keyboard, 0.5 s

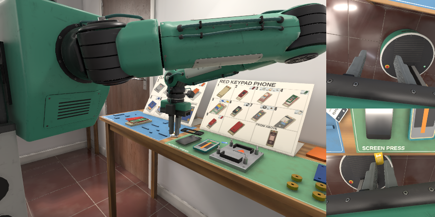R 50 236 680, -1 100 0, 81 0 -58, 14. L -368 217 965, 0 100 -1, 70 0 -72, 56. Base. Camera 305, 1 21 98, 100 -3 0

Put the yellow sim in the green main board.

R> a59 r8 w124 q30 x2 L> a1 w1
